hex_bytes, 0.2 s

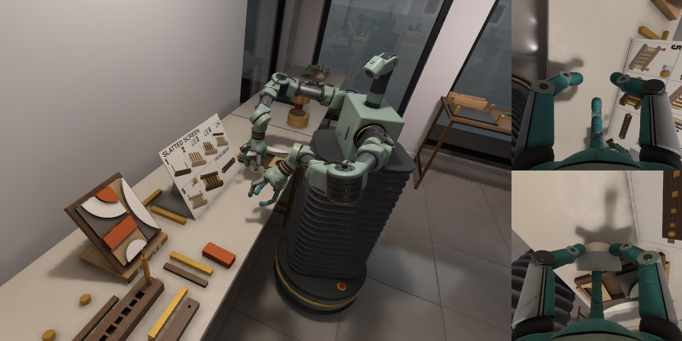R 73 746 1113, 0 100 0, -25 0 97, 43, tips 0 -28 146, 25 15 146, -27 16 147. L 80 713 844, -57 82 -8, -75 -56 -35, 47, tips 0 31 146, 27 -16 146, -27 -16 146. Base. Camera 827, 6 57 82, 99 -11 0

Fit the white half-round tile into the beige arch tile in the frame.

7318617D17FF7FC980CC4800800800800800800800800800800800800800800800AB6800800800800800800800800800800800800
